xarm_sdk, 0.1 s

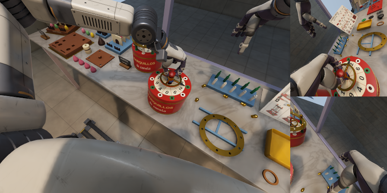R 589 -208 311, 0 0 -100, 100 0 0, 96, tips 15 -12 123, 21 106 124, 4 106 125, -13 107 122, -28 104 102. L 478 -2 205, 3 -4 -100, -47 88 -5, 22, tips 14 -28 124, 24 -64 125, 7 -65 126, -10 -42 57, -22 -40 52. Camera 118 18 551, 53 14 -84, 26 -97 0
right.set_servo_cartesian([589.3, -208.0, 311.3, -180.0, -0.1, 90.0])
right.set_gripper_position(850)
right.move_thumb(14.9, -12.0, 123.1)
right.move_index(21.1, 105.6, 124.2)
right.move_middle(4.0, 106.3, 125.3)
right.move_ring(-12.5, 106.7, 121.6)
right.move_little(-28.1, 104.4, 102.2)
left.set_servo_cartesian([477.5, -2.3, 205.1, -177.2, 0.2, -152.0])
left.set_gripper_position(196)
left.move_thumb(14.4, -27.7, 124.1)
left.move_index(24.5, -64.4, 124.8)
left.move_middle(6.5, -65.4, 125.6)
left.move_ring(-9.7, -41.6, 56.7)
left.move_little(-21.6, -40.4, 51.6)

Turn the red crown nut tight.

right.set_servo_cartesian([589.3, -207.4, 311.4, -180.0, 0.0, 90.0])
left.set_servo_cartesian([479.1, -1.2, 205.2, -177.2, 0.2, -170.5])
left.set_gripper_position(63)
left.move_thumb(13.6, -45.6, 119.0)
left.move_index(22.9, -55.4, 122.1)
left.move_middle(5.6, -54.5, 121.3)
left.move_ring(-9.8, -42.3, 55.9)
left.move_little(-21.1, -40.2, 51.6)
